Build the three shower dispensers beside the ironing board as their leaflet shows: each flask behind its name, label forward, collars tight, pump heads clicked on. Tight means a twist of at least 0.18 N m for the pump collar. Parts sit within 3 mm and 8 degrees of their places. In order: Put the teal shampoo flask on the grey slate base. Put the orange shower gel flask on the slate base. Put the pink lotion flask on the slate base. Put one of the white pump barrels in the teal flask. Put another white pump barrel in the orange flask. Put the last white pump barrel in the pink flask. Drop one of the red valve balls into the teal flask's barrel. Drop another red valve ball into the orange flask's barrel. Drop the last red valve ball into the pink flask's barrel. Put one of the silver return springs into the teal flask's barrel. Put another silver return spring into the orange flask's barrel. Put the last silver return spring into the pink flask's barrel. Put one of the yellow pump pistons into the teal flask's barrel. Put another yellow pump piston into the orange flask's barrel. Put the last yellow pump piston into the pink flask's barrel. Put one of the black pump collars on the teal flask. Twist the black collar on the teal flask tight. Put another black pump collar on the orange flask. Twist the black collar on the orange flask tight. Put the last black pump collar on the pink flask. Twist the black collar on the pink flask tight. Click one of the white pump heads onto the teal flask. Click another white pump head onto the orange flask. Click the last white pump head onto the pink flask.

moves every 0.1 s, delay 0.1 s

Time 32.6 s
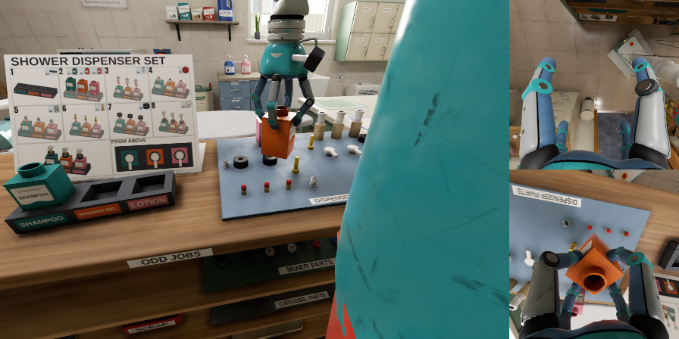C531 R507530345500600500412500547050t500469623i532500623m500532623r468500623e576454351 L387490213501600500553500585126t500573623i573500623m500427623r427500623e396459145 E442531

R438493487500520500500e440527524
R438493487501520501500e438522517
R438492486501519501500e436520510
R438493486500519501500e437518504
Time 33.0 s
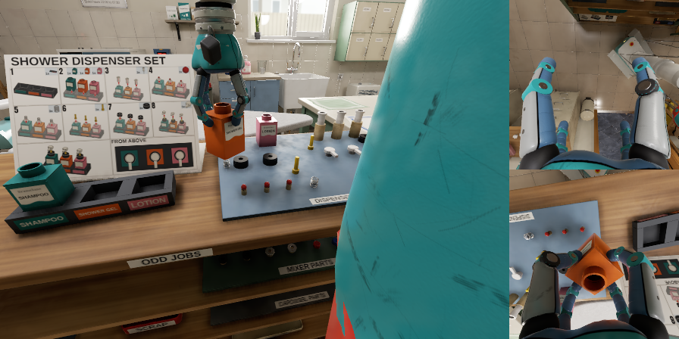C531 R479527340500600500429500571050t500469623i532500623m500532623r468500623e549465359 L387490213501600500553500585126t500573623i573500623m500427623r427500623e396459145 E442531

R438493486500519501500e436512497
R439492486500519501500
R439492486500518501500
R439492487500516500500
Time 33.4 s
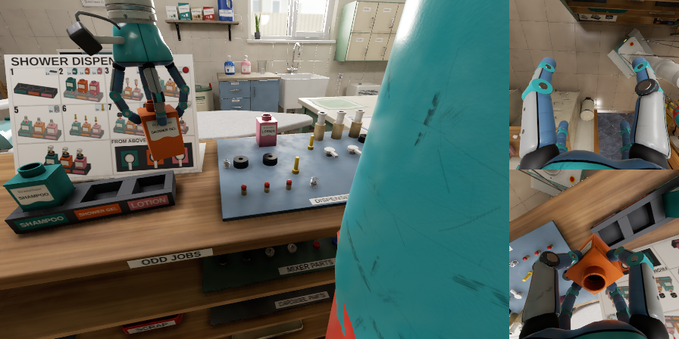C531 R449524333500600500454500589050t500469623i532500623m500532623r468500623e521470355 L387490213501600500553500585126t500573623i573500623m500427623r427500623e396459145 E442531

R439495487500514500500
R442501487501513501500
R456518490501509501500
R472534493500505501500
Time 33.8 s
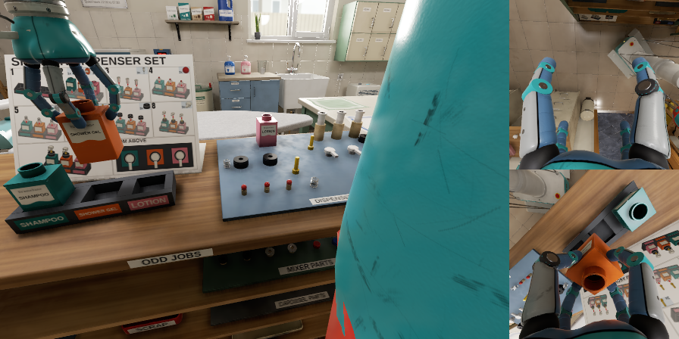C531 R427529329501600500470500595050t500469623i532500623m500532623r468500623e499473344 L387490213501600500553500585126t500573623i573500623m500427623r427500623e397459146 E442531

R487537498500502501500
R497529500
R501515500
hold
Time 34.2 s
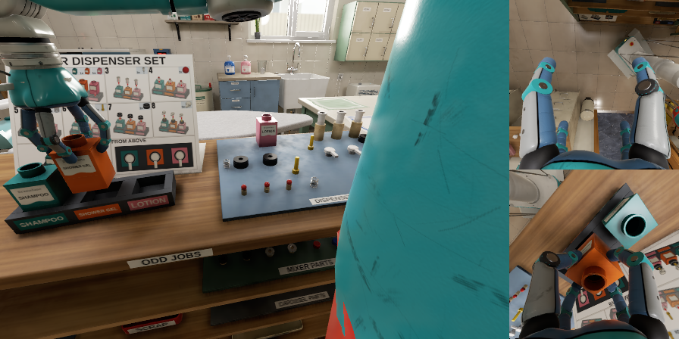C531 R424540328501600500471500596050t500469623i532500623m500532623r468500623e495480341 L387490213501600500553500585126t500573623i573500623m500427623r427500623e396459145 E442531

hold
hold
R501499499
hold
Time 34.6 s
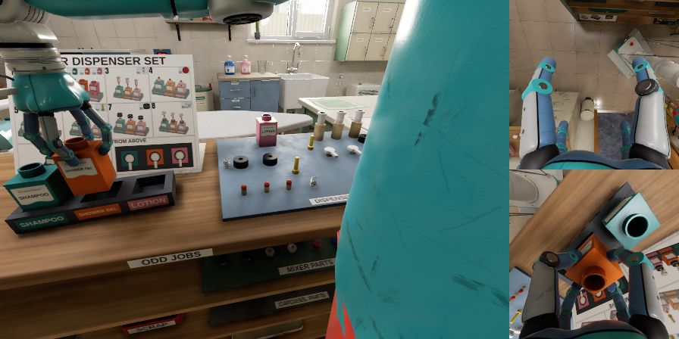C531 R424540328500600500471500596050t500469623i532500623m500532623r468500623e496480341 L387490213501600500553500585126t500573623i573500623m500427623r427500623e396459145 E442531

R502499499
hold
hold
hold
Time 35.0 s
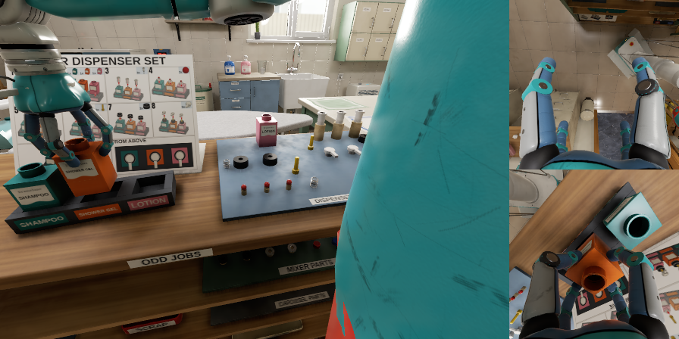C531 R425540328500600500471500596050t500469623i532500623m500532623r468500623e496480341 L387490213501600500553500585126t500573623i573500623m500427623r427500623e396459145 E442531

R502499499501500502500
R503501499503500504500
R505503499504500506500
R505503498503500506500e511499508
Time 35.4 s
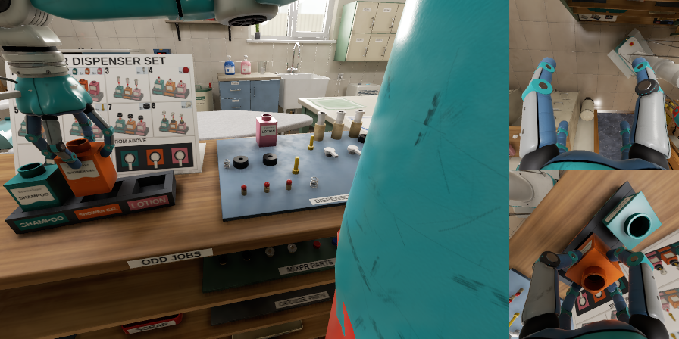C531 R425541328495600504471495595050t500469623i532500623m500532623r468500623e498480343 L387490213501600500553500585126t500573623i573500623m500427623r427500623e396459145 E442531

R505503498502500505500
R504502498502500505500
R504502498502500504500
R504501498
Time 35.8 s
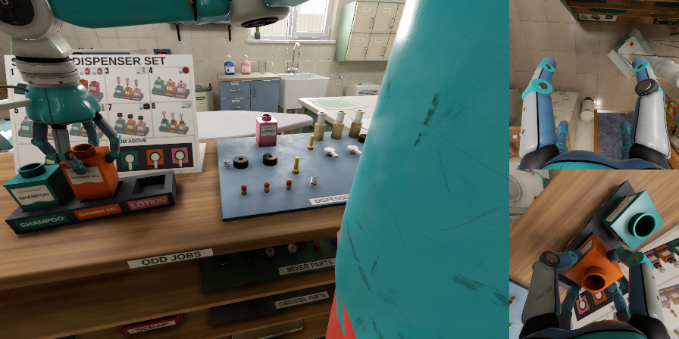C531 R427543327487599507471490595050t500469623i532500623m500532623r468500623e502481345 L387490213501600500553500585126t500573623i573500623m500427623r427500623e396459145 E442531

R505500498
R505499497
R503499498499500498500
R500500500498500495500
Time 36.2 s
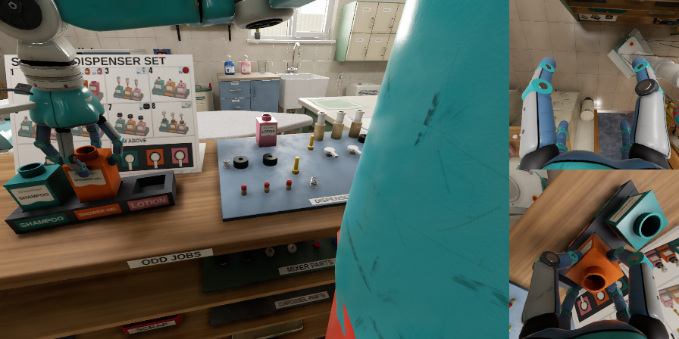C531 R428544327488599506471490595050t500469623i532500623m500532623r468500623e503481346 L387490213501600500553500585126t500573623i573500623m500427623r427500623e396459145 E442531

R496500501496500493500
R495501501496500493500
R496501502497500495500
R497500501498500496500
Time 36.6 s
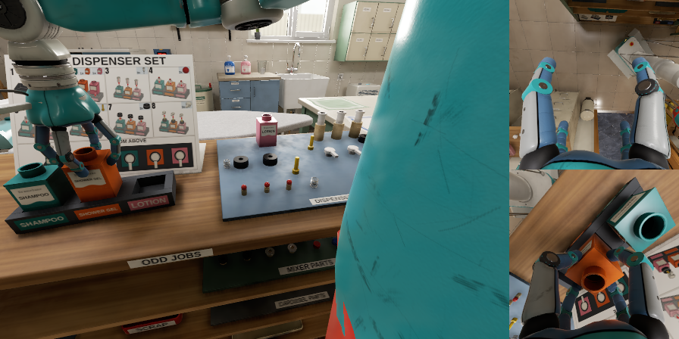C531 R427545328498600502471498596050t500469623i532500623m500532623r468500623e498482342 L387490213501600500553500585126t500573623i573500623m500427623r427500623e396459145 E442531

R497501500
R498503501499500499500
R500504501
R500504500
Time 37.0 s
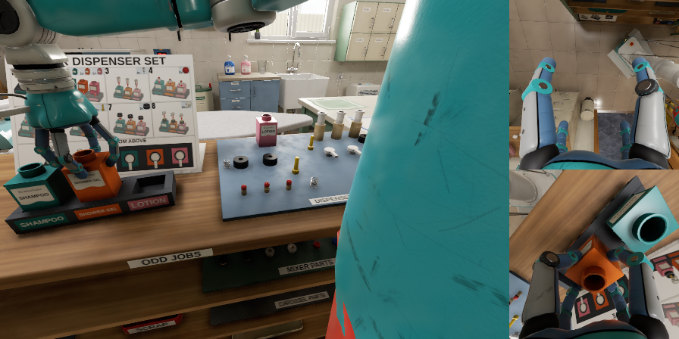C531 R426546328501600500470500596050t500469623i532500623m500532623r468500623e496483341 L387490213501600500553500585126t500573623i573500623m500427623r427500623e396459145 E442531

R500504499
R500504499
R501504499
R501504500
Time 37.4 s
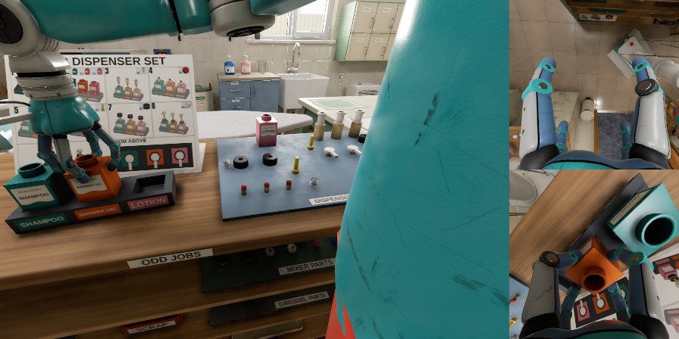C531 R425549328501600500470500596050t500469623i532500623m500532623r468500623e496484340 L387490213501600500553500585126t500573623i573500623m500427623r427500623e396459145 E442531

R500504500
R500503499
hold
hold
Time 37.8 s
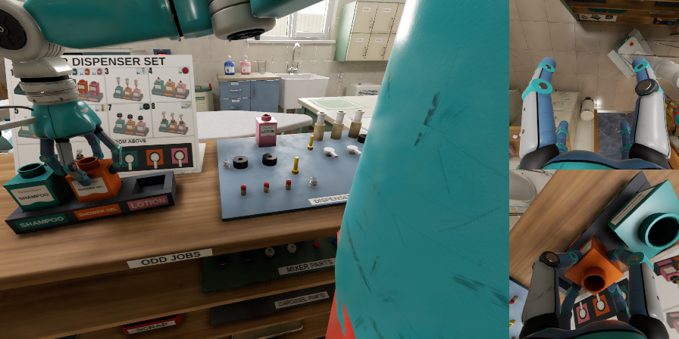C531 R425550328500600500470500596050t500469623i532500623m500532623r468500623e496485340 L387490213501600500553500585126t500573623i573500623m500427623r427500623e396459146 E442531

R500502499t500513496i481500494m500481494r519500494
Rt500504499i493500499m500493499r507500499
R500500499t500499500i501500500m500501500r499500500
R500497499t500498500i502500500m500502500r498500500
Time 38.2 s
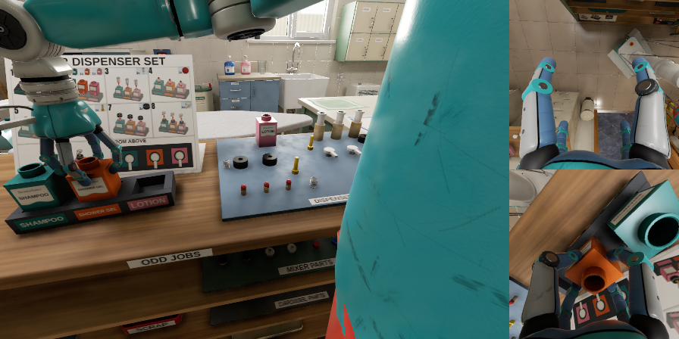C531 R425550328500600500470500596052t500468623i533500623m500533623r467500623e496485340 L387490213501600500553500585126t500573623i573500623m500427623r427500623e396459145 E442531

R500486499t500497500i503500500m500503500r497500500
R503473500t500496500i504500500m500504500r497500500
R512460505t500495500i505500500m500505500r495500500e510476512
R523456511501501500500
